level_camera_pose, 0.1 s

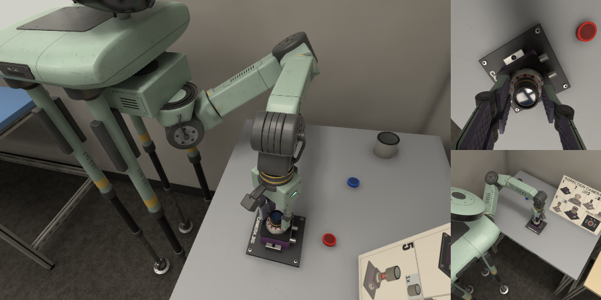R 40 532 331, 0 100 0, 66 1 -75, 39. Base. Camera 624, -10 68 72, 99 14 0
R510633333500600500566501425039 B500500500

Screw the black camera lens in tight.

R510633333499600500595501470039
